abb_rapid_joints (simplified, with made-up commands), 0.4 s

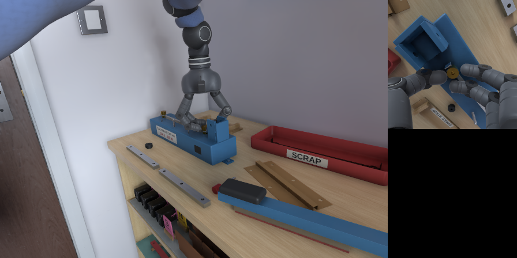R joints 121 21 -114 107 -70 24 37, 717 -19 74, 0 0 -100, -73 68 0, 12, tips 0 -20 158, 15 23 160, -15 6 155. Torso joints 456. Camera 263 -570 339, 56 75 -35, 77 -62 -10
MoveAbsJ [121.2,20.6,-114.3,106.6,-69.7,24.1,37.3], v10, fine, tool0;
g_MoveTo 12.0;
Set_thumb [0.0,-20.3,157.6];
Set_index [15.2,22.8,159.9];
Set_middle [-15.2,5.8,155.2];
Set_torso [456.1];

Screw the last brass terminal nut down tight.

MoveAbsJ [121.2,20.6,-114.4,106.6,-69.6,24.2,35.8], v10, fine, tool0;
g_MoveTo 24.2;
Set_thumb [0.0,-23.7,159.0];
Set_index [15.2,22.6,159.9];
Set_middle [-15.2,21.8,159.2];
